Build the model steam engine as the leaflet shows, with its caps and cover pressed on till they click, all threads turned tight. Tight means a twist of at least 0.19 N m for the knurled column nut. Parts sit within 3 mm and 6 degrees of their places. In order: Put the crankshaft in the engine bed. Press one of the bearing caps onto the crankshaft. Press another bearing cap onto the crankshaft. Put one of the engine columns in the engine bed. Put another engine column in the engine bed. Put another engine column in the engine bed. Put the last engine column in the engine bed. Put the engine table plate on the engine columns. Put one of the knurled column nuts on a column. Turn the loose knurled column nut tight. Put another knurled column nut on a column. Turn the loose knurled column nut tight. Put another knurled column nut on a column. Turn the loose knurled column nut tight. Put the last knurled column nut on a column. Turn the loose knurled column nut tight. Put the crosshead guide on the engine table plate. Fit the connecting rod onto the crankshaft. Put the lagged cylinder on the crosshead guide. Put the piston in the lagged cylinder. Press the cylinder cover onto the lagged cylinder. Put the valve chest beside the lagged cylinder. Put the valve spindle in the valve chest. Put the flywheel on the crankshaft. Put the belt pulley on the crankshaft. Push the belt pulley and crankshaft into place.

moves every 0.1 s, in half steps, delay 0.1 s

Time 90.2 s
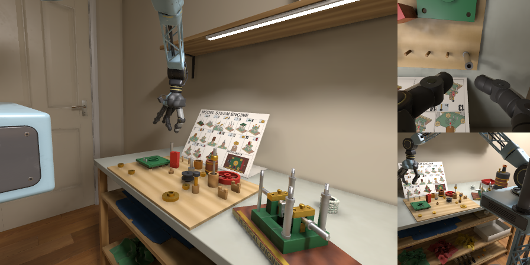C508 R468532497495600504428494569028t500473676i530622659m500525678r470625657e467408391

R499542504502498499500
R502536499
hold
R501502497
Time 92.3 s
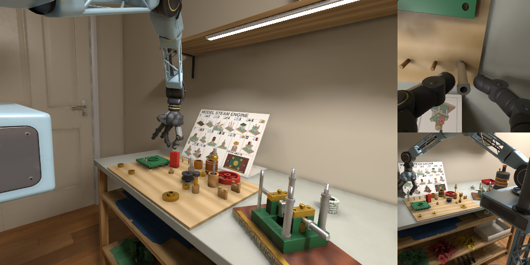C508 R467553499496600504427494568022t500477676i530624657m500522678r470625657e467421399

Rt500505500m500494500
Rt500505500m500494500
Rt500505498i500499501m500491497r500499501
Rt500517492i500494505m500474487r500495505
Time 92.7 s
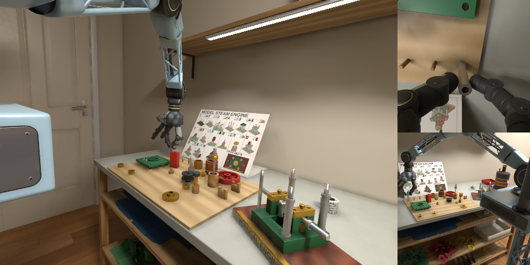C508 R467553499496600504427494568013t500481676i530625657m500518679r470625657e467421399

Rt500528485i500493506m500459475r500493506
R500496500t500531483i500492506m500455471r500492506
R500488500i500492506r500491507
R500472500i500492506m500455471r500494504
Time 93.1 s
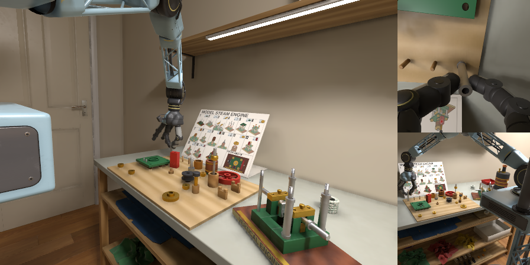C508 R467553499496600504427494568008t500484675i530618662m500515677r470616665e467421399

R499456498i500492505r500497502
R499450498i500492505
R500454500i500492505r500502499
R502472499i500492505
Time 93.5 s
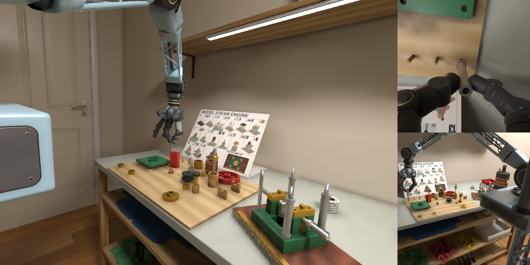C508 R467545499496600505427494568008t500484675i530608669m500515677r470606672e467416396

R502490499i500492504
Ri500493503
Ri500494503
R501498497
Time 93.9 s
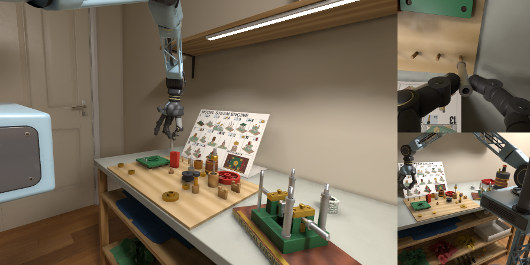C508 R467542499496600504427494568008t500484675i530598675m500515677r470608670e467415396

R510490480
R521480457500498500500
R534466428
R543460406501498502500
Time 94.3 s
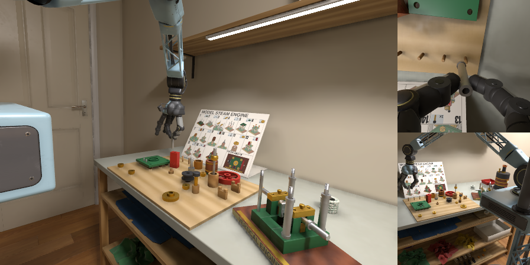C508 R469540495496600505426494567008t500484675i530595676m500515677r470608670e468411392

R551456393
R553456386498498501500
R550456385498498501500
R550458385
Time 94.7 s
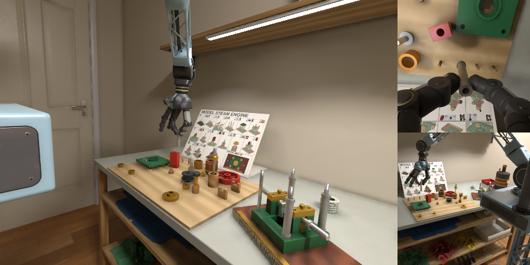C508 R479531473495600505425493566008t500484675i530595676m500515677r470608670e474394376

R553458381498502501500
R553462381498504501500
R551464382498504501500
R551466380498504501500
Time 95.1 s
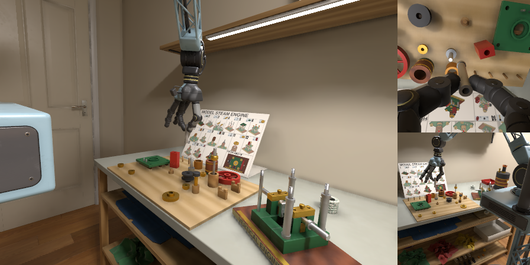C508 R490522448495600506426493567008t500484675i530595676m500515677r470608670e476380356

R553468379498506501500
R555470381499506503500
R556472383499504503500
R558474384498504501500
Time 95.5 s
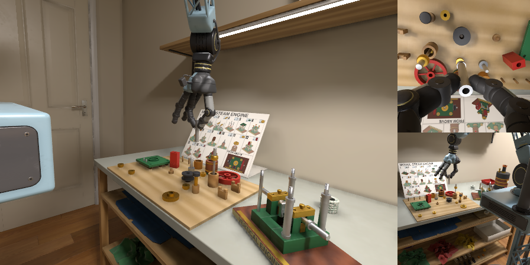C508 R501515423495600506429492570008t500484675i530595676m500515677r470608670e475370336

R560476383
R563478384498502501500
R565482384498502501500
R565484385
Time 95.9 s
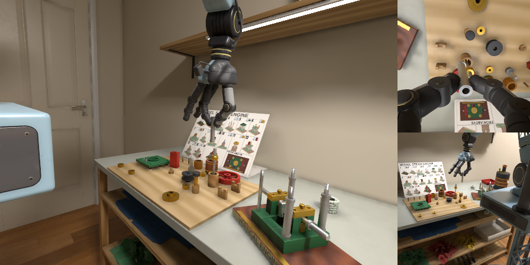C508 R514510398495600507430492571008t500484675i530595676m500515677r470608670e472363320

R566488387
R568492387500500500500
R566500394
R560506406500498500500
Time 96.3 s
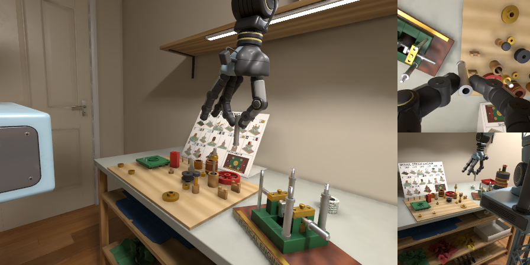C508 R528508373495600507430491571008t500484675i530595676m500515677r470608670e470361309

R546514433500496500500
R531524457500494500500
R514534480
R504538494
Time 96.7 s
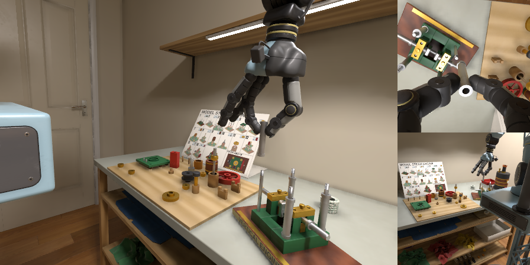C508 R538511358494600508428490569008t500484675i530595676m500515677r470608670e474362303

R498524501
hold
hold
hold
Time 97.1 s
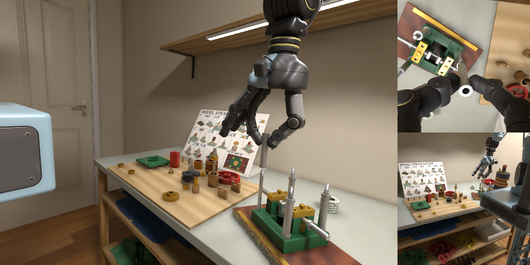C508 R539516357494600507428491569008t500484675i530595676m500515677r470608670e478364303

R500500500
R500504500
R500510500
R500512500
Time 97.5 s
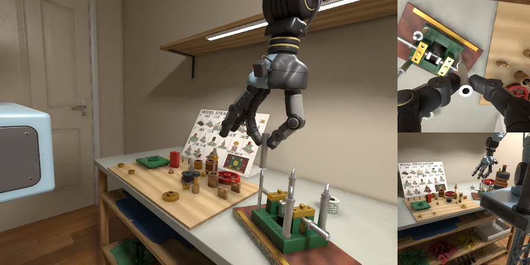C508 R539516357494600507428491569008t500484675i530595676m500515677r470608670e478364303

R500508500
R500506500
R500508500
hold
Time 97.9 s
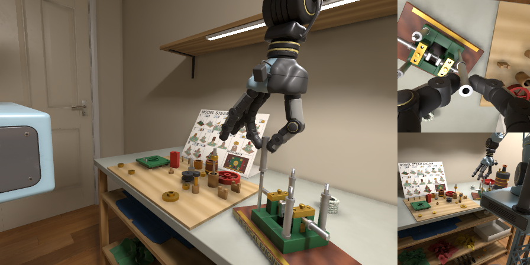C508 R539518357494600507428491569008t500484675i530595676m500515677r470608670e480365304

hold
hold
hold
R500520500
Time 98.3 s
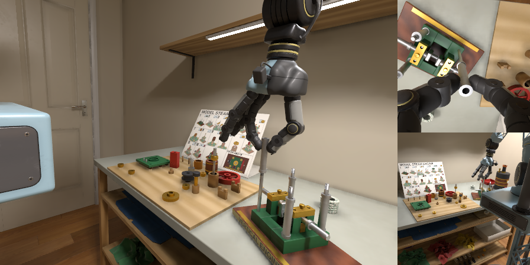C508 R539519357494600507428491569008t500484675i530595676m500515677r470608670e480365304

R500538500
R501550502498500501500
R500552500
R498554501
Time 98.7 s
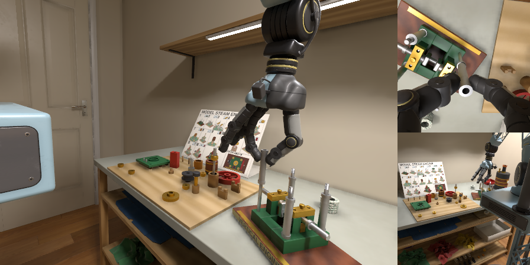C508 R539527357494600507428491569008t500484675i530595676m500515677r470608670e485368305

R500554500500500500500
R500552500
R500548500
R500538500500500500500
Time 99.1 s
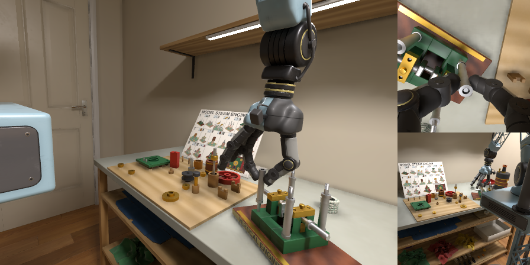C508 R539539357494600506428491569008t500484675i530595676m500515677r470608670e494373308

R500526500
R500514500
hold
hold
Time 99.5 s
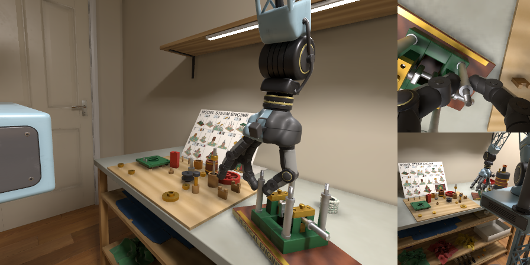C508 R539544357493600506428491569008t500484675i530595676m500516677r470608670e498377310

Rt500515493m500475488
Rt500501500m500499500
Rt500499500m500500501
Rm500500499
Rt500499500m500499499
Rm500500499
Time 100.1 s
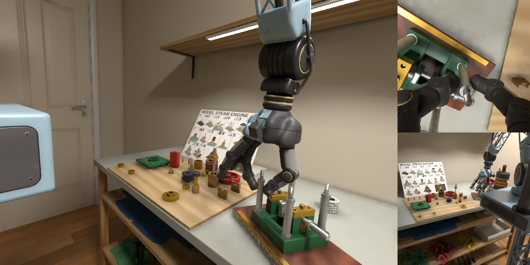C508 R539544357494600506428491569013t500482675i530595676m500518678r470608670e498377310

Rt500495500i500502499m500504500r500501499
Rt500491500i500516492m500507500r500508494
Ri500520488r500509493
Rt500491501i500520487m500503500r500511492
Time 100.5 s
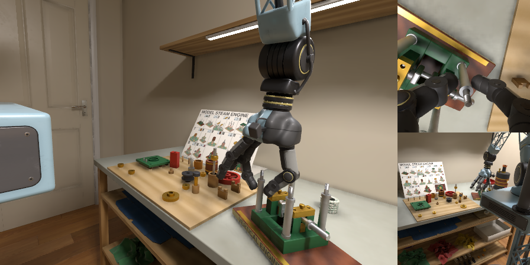C508 R539544357493600506428491569019t500479675i530600674m500522678r470610669e498377310

Rt500492502i500511491r500510492
Rt500491502i500510492
Ri500509492r500504496
Rt500491502i500508493r500502498
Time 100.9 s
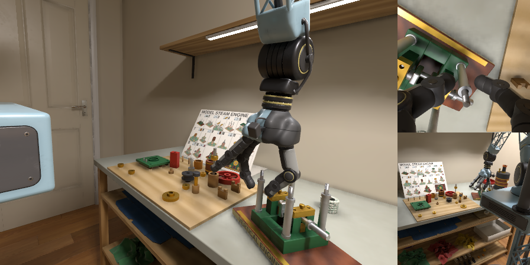C508 R538544357493600506428491569025t500476674i530617664m500525678r470623659e498377310

Rt500491503i500505496r500502498
Rt500490503i500504496r500504496
Ri500502498
R504494499t500490503i500501499
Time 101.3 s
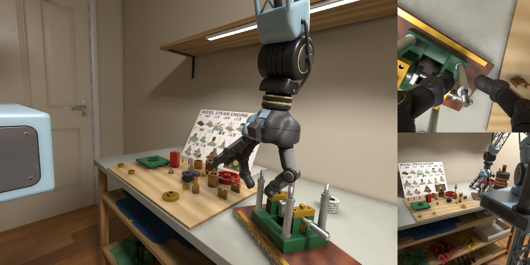C508 R538544357493600506428491569026t500475675i530624658m500525678r470622660e498377310

R506478498t500490503r500503497
R506462500t500490503
R500448500t500501500
R498448501t500506499r500503497
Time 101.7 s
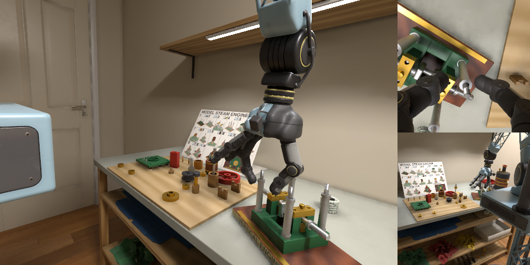C508 R539539357494600506428491569035t500467677i530625657m500525678r470621660e495374309

R500456500t500507498
R502474499
R500490500r500503497
hold
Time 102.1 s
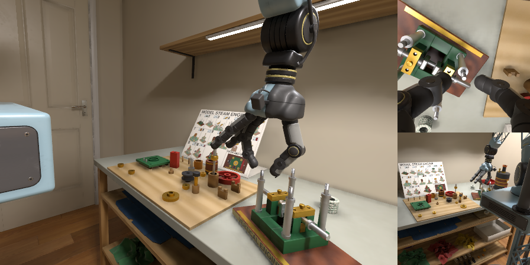C508 R539530357494600507428491569030t500472676i530625657m500525678r470620661e489370306

Rr500503497
Rr500503497
Rt500497501m500503501r500503497
Rt500482506m500519505r500503497
Rt500458506m500542505r500506494
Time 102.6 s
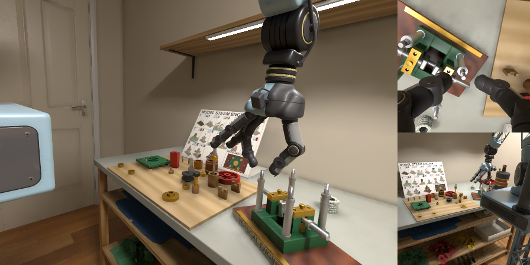C508 R539530357494600506428491569032t500471676i530625657m500527679r470617663e489370306

Rt500443500m500554500r500508493
Rm500546495
hold
Rt500484495
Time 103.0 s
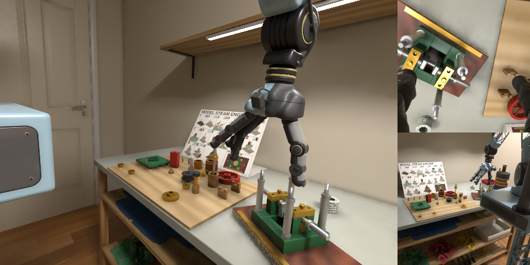C508 R539530357494600506428491569143t500418680i530625657m500584680r470621660e489370306

Rt500491497r500505496
Rt500495498
R493494511498496501500t500502499m500497500r500502498
R485486529498490501500t500507500m500494500
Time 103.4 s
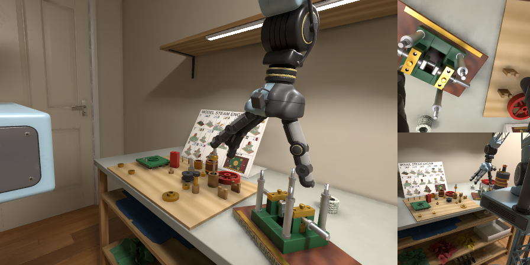C508 R539530357493600506428491569152t500408677i530625657m500590678r470625657e489370306

R469480556499484498500t500509499m500491499
R453476578499482498500t500510499m500490499
R438476594499484498500t500509499m500490499
R428482602497490499500t500508500m500490500
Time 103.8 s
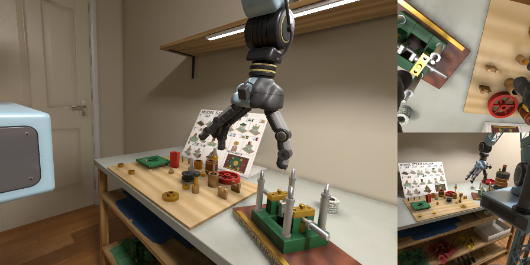C508 R531526371494600505421492560135t500419676i530625657m500577678r470625657e485368311

R420492605497496499500t500507500m500490500
R418500603499502498500t500507499m500489500
R417506600501508497500t500507499m500489500
R413510597499510498500t500507499m500489500
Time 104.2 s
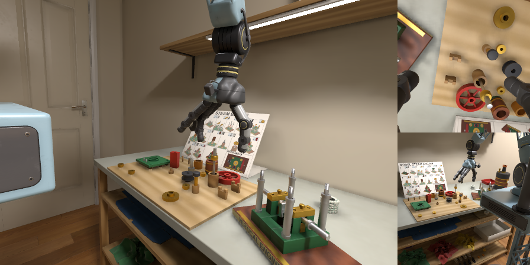C508 R514524393495600503420494559113t500428676i530625657m500565678r470625657e479368323

R413512597500510500500t500508500m500489500
R413516597500510500500t500508500m500489500
R413518595500510500500t500509500m500489498
R413518597502510499500t500509500m500489492
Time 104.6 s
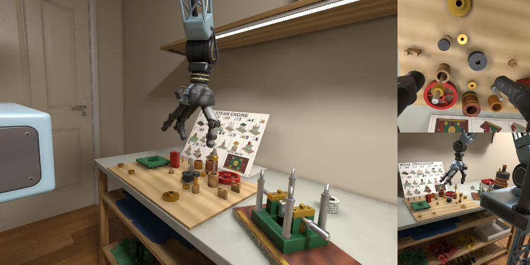C508 R495527413496600502425496566092t500436676i530625657m500551678r470625657e474370338

R413520597501506497500t500509500m500489488
R415520596499504498500t500509500m500494492
R416524598t500509499m500496492
R418526597t500510495m500497495
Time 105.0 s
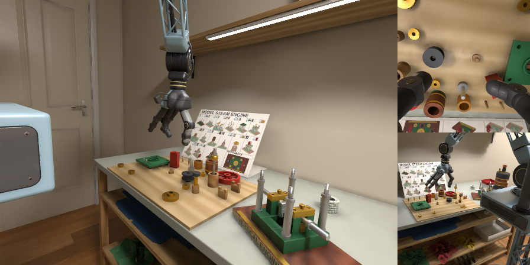C508 R477532434498600501428497569069t500446676i530625657m500538667r470625657e468375355

R418526597502498499500t500511490m500498496
R418528597501496497500t500511485m500499498
R424536591499498498500t500509495i500499501m500495498r500499501
R435542580499504498500t500509501i500494505m500484494r500495505
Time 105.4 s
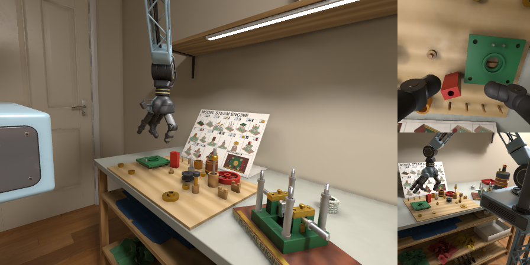C508 R459538455499600501427499568052t500461664i530625657m500535662r470625657e462384372

R453542559499506496500t500497501i500499500m500501500r500500499
R472538535499506498500t500499495i500501499r500501499
R488538515502506499500t500497495r500504496
R501542502502504499500t500499497
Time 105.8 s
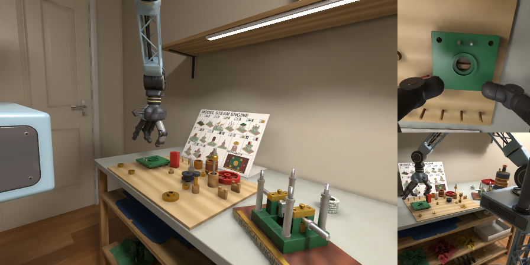C508 R450547466500600499430501571047t500463662i530624658m500533661r470621660e455394385

R500534500t500499499
R499518498
hold
R502498499
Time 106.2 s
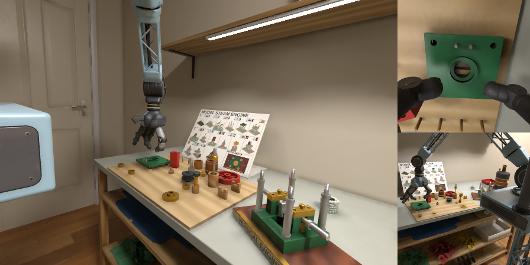C508 R450553466500600499431501572050t500462660i530624657m500535661r470622660e455398388

hold
R500512500
R502532499
R502548499
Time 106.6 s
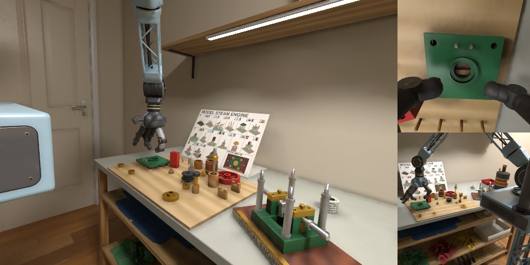C508 R450555466500600499431501572050t500462660i530624657m500535661r470622660e455399389

R503552501
R500538500
R499518498
hold
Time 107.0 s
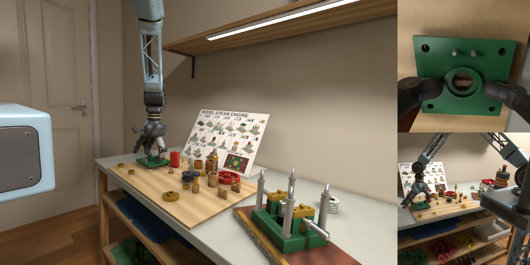C508 R451564467500600499431501572050t500462660i530624657m500535661r470622660e455405393

hold
hold
R500502500t500504498m500496499r500503497
R500504500t500505498m500495499
R500504500
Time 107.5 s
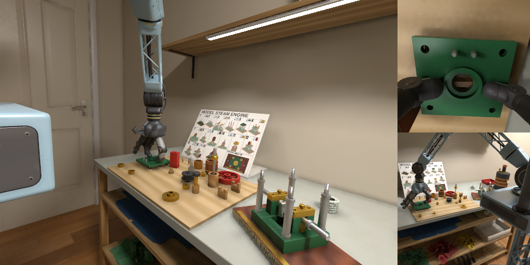C508 R451564466500600499431501572047t500464659i530624657m500534661r470621660e455405394

R500504500t500498500m500496500
Rt500501500i500499501m500494498r500503497
R499504498i500497503m500495498r500502498
Rt500503499i500496504r500501499
Rm500496499
